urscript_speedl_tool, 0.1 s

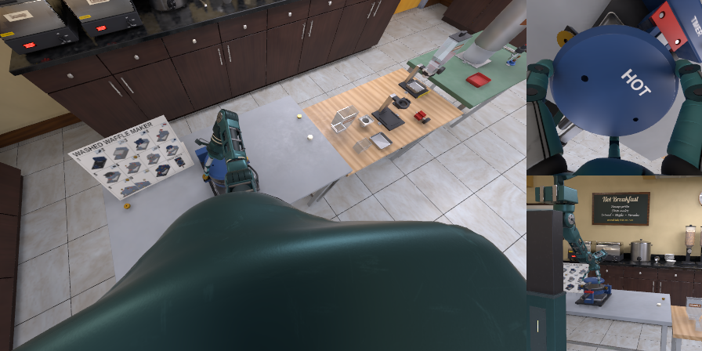R -188 725 415, -2 100 1, 73 1 68, 148, tips 0 -93 147, 81 47 146, -81 47 146. Base. Camera 904, 0 90 43, 100 0 0

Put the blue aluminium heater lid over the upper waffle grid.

speedl(in_tool([0.000, 0.000, 0.000, 0.00, 0.00, 0.00]), a=5)
rq_move(0)
set_thumb([0.000, 0.000, 0.000])
set_index([0.000, 0.000, 0.000])
set_middle([0.000, 0.000, 0.000])
set_base([0.000, 0.000, 0.00])
